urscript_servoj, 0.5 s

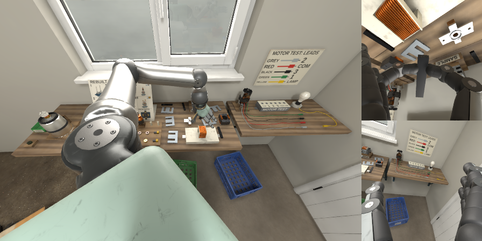R joints -24 59 66 120 -59 30 145, 472 -405 466, 75 65 -13, 65 -66 38, 126, tips 0 -75 145, 23 74 147, 0 74 147, -23 74 147. L joints 87 68 -93 114 -74 -24 55, 539 383 134, 36 13 -92, -22 98 5, 10, tips 0 15 128, 23 -90 140, 0 -12 130, -23 -84 143. Torso joints 729. Base. Head 50 47. Camera 104 61 675, 43 52 -74, 77 -64 0
servoj([-0.4237, 1.0326, 1.1575, 2.0990, -1.0255, 0.5215, 2.5220]) # right
rq_move(0) # right
set_thumb([0.000, -0.075, 0.145]) # right
set_index([0.023, 0.074, 0.147]) # right
set_middle([0.000, 0.074, 0.147]) # right
set_ring([-0.023, 0.074, 0.147]) # right
servoj([1.5183, 1.1867, -1.6297, 1.9841, -1.2961, -0.4164, 0.9606]) # left
rq_move(235) # left
set_thumb([0.000, 0.015, 0.128]) # left
set_index([0.023, -0.090, 0.140]) # left
set_middle([0.000, -0.012, 0.130]) # left
set_ring([-0.023, -0.084, 0.143]) # left
set_torso([0.729])
set_base([0.000, 0.000, 0.0000])
set_head([0.8793, 0.8283])

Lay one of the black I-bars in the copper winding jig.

servoj([-0.4232, 1.0318, 1.1584, 2.0997, -1.0267, 0.5219, 2.5223]) # right
servoj([1.6559, 0.9243, -1.8534, 1.9090, -1.3014, -0.1517, 1.7026]) # left
rq_move(255) # left
set_thumb([0.000, 0.001, 0.120]) # left
set_index([0.023, -0.090, 0.139]) # left
set_middle([0.000, 0.011, 0.114]) # left
set_ring([-0.023, -0.089, 0.140]) # left
set_base([0.000, 0.000, -0.0001])
